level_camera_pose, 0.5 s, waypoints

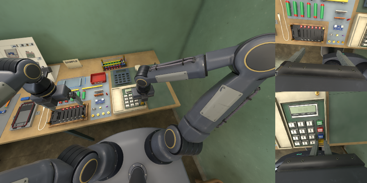R 27 542 280, 0 100 -1, 97 0 23, 17. L -326 429 200, 0 100 0, 98 0 20, 110. Base. Head -12 57. Camera 607, 0 84 54, 100 0 0
R507636320500600499597500523017 L419607300500600500598500520110 B500500500 E500500

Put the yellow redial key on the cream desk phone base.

R507638320500600500598500521015
